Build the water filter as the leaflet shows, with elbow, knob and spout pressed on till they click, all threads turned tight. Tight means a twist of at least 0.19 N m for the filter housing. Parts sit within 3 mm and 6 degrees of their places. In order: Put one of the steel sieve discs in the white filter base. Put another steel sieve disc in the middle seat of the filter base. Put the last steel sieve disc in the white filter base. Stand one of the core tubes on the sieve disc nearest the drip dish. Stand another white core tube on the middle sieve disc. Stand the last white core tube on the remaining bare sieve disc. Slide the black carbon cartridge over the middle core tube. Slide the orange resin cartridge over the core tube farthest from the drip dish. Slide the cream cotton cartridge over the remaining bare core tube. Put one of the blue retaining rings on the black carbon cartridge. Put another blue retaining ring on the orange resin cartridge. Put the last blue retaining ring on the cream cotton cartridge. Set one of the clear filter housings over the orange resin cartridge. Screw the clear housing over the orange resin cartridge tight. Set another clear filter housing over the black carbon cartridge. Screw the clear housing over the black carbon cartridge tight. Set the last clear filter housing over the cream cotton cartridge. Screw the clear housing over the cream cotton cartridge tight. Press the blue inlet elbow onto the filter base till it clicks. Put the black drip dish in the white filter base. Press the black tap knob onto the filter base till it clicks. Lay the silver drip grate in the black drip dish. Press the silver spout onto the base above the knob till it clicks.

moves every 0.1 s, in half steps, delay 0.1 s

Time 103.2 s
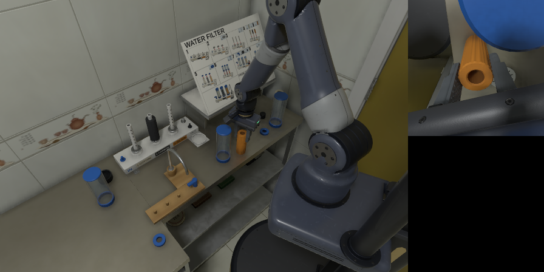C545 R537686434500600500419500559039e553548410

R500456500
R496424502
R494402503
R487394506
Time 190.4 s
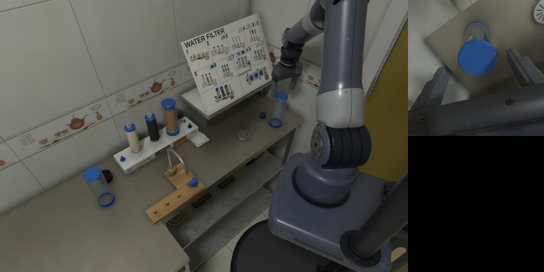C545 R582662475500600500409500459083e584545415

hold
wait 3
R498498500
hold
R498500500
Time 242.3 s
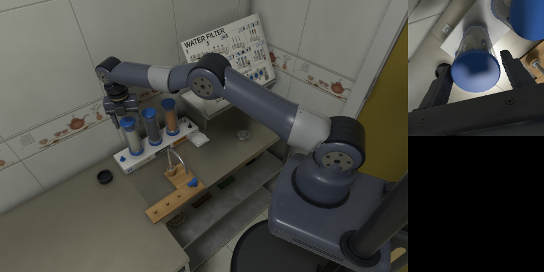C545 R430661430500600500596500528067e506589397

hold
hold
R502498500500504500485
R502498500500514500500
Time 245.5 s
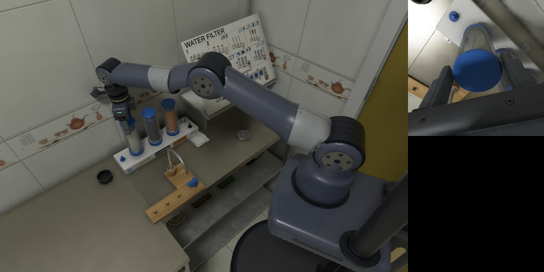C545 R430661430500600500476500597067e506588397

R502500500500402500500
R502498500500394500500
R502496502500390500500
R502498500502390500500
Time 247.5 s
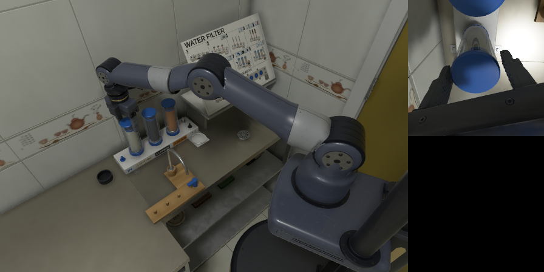C545 R430661430500600500593500464067e506589397

R502496500500396500500
R502498500500408500500
R504498500500444500500
hold
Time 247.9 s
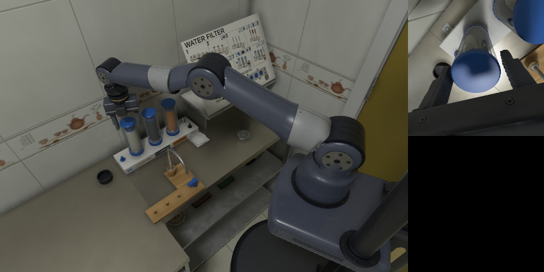C545 R430661430500600500597500526067e506589397

R502498500
hold
R502500500500500500485
R502498500500504500500
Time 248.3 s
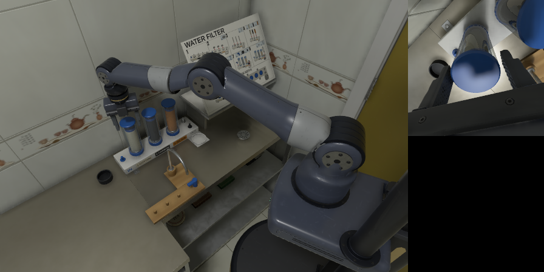C545 R430661430500600500596500527067e506589397

R502498498500514500500
R502498498500546500500
R502498498500578502500
R502498498500596502494
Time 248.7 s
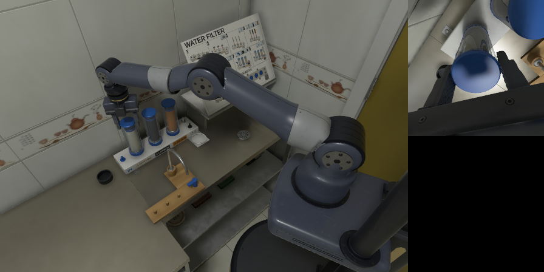C545 R430661430501600500600499502058e506589397

R502498498500604502500
R502498498500608502500
R502498498500608502500
R502498498500610502500
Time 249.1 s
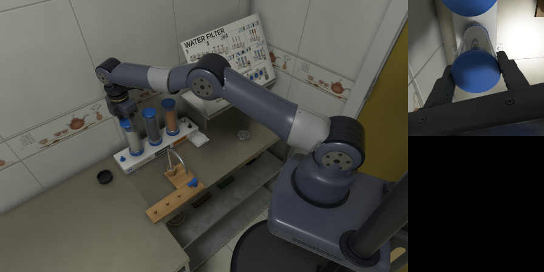C545 R430661430501600500565499424057e506590397

R504498498500612502500
R504498498500610502500
R504498498500610502500
R504498498502610502500
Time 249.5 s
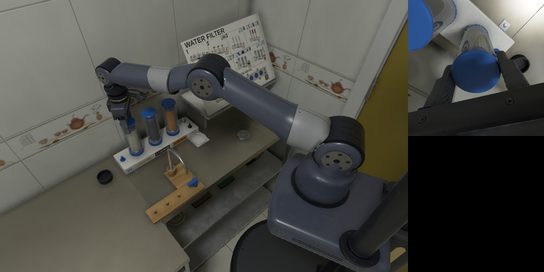C545 R430661431501600499487500401057e506590397

R504498498502610502500
R504498498502610502500
R504498498500608502500
R502498498500612502500
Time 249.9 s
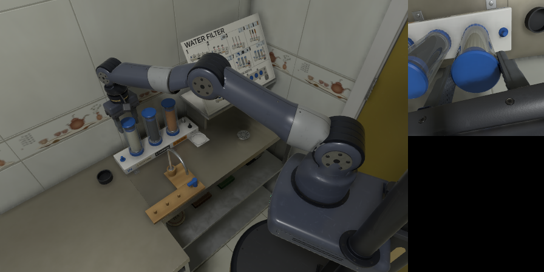C545 R430662431500600500418500442057e506589397

R502498496500610502500
R502498496500610502500
R502498496500610502500
R502498496500610502500
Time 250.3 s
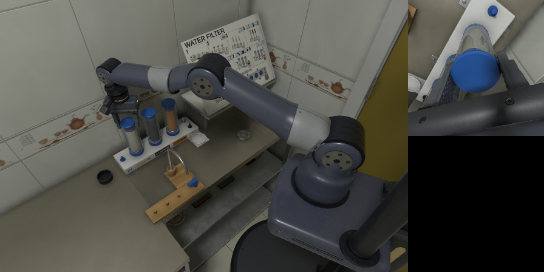C545 R430662431501600500402501522057e506589397

R502498496500610502500
R502498498500608502500
R502498498500608502500
R502498498502602502500
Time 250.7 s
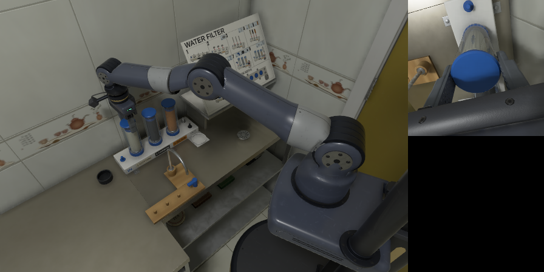C545 R430662431501600500441501581057e506589397

R502498498502592502510
R502498498502554502509
R502498498502510502500
R500498500502458502500
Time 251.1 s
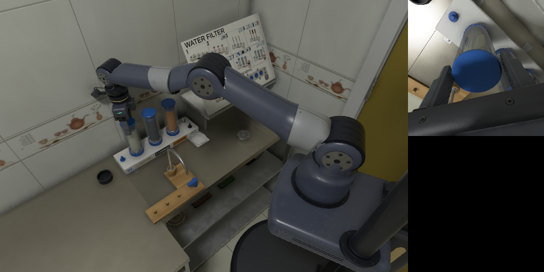C545 R430662430500600500489500599066e506589397

R500500500500416500500
R502498500500398498500
R504498500500392500500
R502498500500392500500
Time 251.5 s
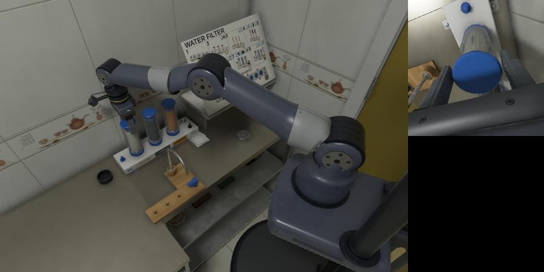C545 R430662430500600500425500567066e506589397

R502498500502392500500
R502498500500390500500
R502496500500390500500
R504500500500392500500
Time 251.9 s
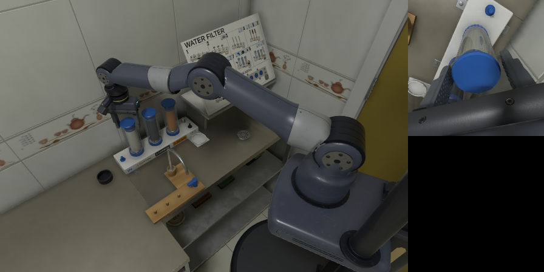C545 R430662430500600500401500490066e506589397

R502498500500392500500
R502498500500392500500
R502500500502392500500
R504498500502390500500
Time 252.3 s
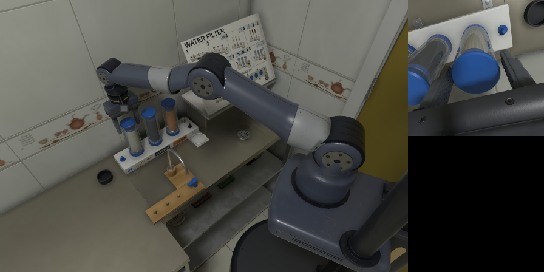C545 R430662430500600500440500420066e506589397

R504498498500390498500
R502498498500392498500
R502498500500392500500
R502498500502390500500
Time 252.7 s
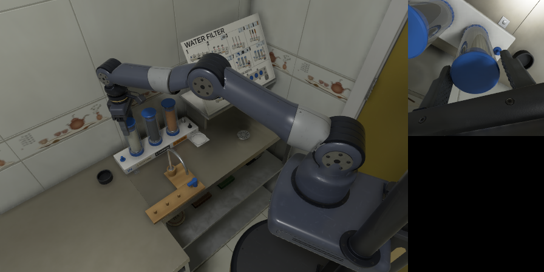C545 R430662430500600499518499402066e506589397

R502498500502390500500
R502498500500392500500
R504498500500390500500
R504498500500390500500
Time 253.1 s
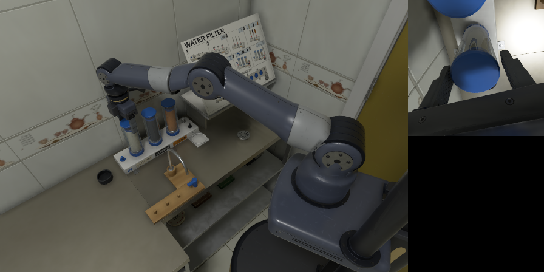C545 R430662430500600500579500438066e506589397

R502498500502392498500
R502500500502392498500
R502498498500402500500
R502496500500438500500
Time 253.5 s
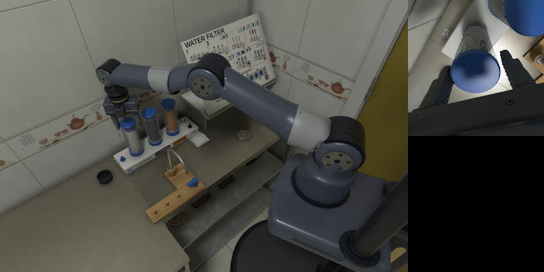C545 R430662430500600500597500523066e506589397

hold
hold
hold
R502498500500504502485
R502498500500514502500
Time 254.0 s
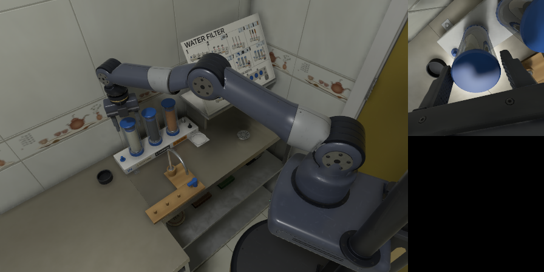C545 R430662430500600500595500532066e506589397

R502498500500538500500
R502498498500562500500
R502500498498584500500
R502500500498602502500
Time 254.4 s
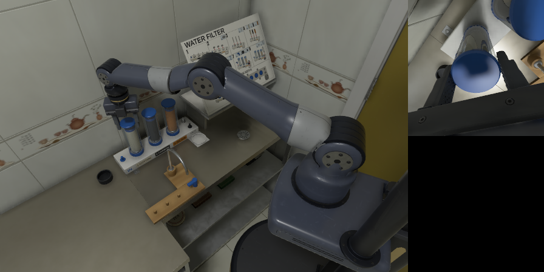C545 R430662430500600500600500497057e506589397

R502500500500608502500
R502500500500610502500
R502500498500610502500
R504500498500610502500
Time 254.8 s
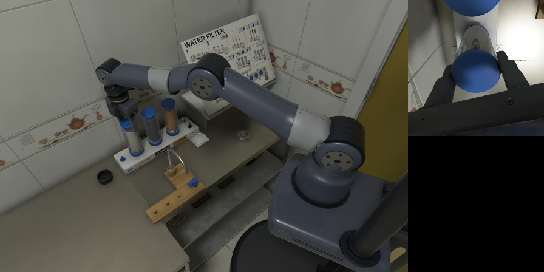C545 R430662430501600500566500425057e506590397

R504500498500610502500
R504500498500610502500
R504500498500610502500
R504500498500612502500
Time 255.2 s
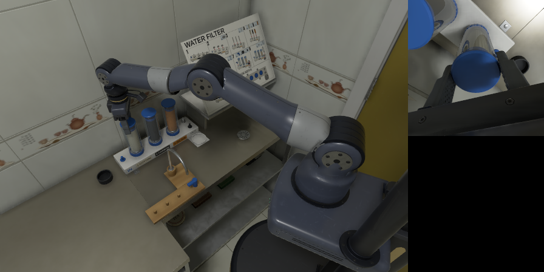C545 R430662431501600500490500400057e506590397

R504500498500610502500
R504500498500610502500
R504500498500610502500
R502500496500608502500
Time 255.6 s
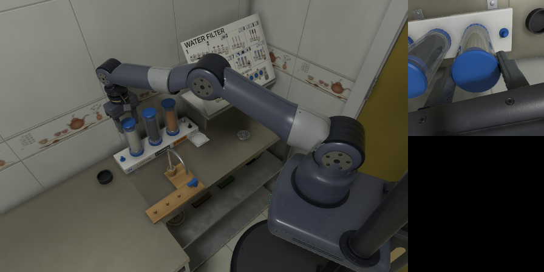C545 R430662431501600500426500432057e506589397

R502500496500594502500
R502500496500576502500
R502500496500552502500
R502498496500532502500
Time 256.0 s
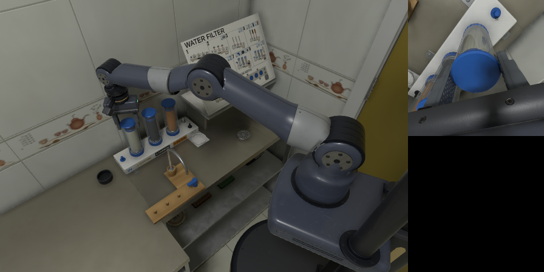C545 R430662431501600500400501501057e506590397

R502498496500528502500
R502498496500534502500
R502498496500536502500
R502498496500538502500
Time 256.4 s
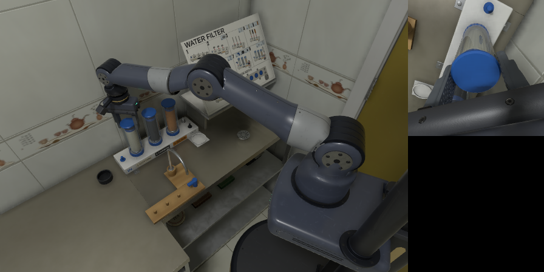C545 R430662431501600500403501525057e506590397

R502498496500538502500
R502498496500538502500
R502498496500538502500
R502498496500538502500
